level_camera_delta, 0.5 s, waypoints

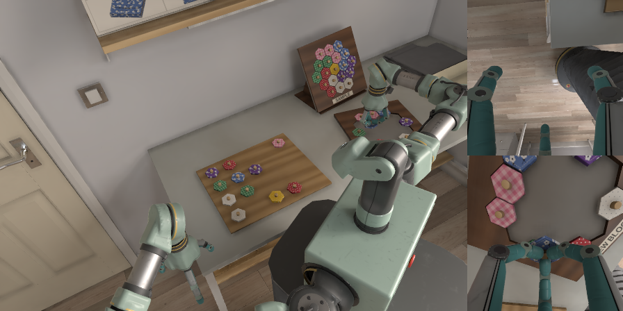R 436 919 1048, 0 100 -1, 11 -1 -99, 7, tips 0 -12 132, 10 6 132, -11 6 132. L -228 821 411, 0 100 0, 62 0 79, 142, tips 0 82 147, 71 -41 147, -71 -41 147. Base. Camera 1781, -10 70 71, 99 14 0

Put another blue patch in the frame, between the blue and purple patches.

R616514571501496499493t500507495i490495493m510495492 L500501500 B500500500
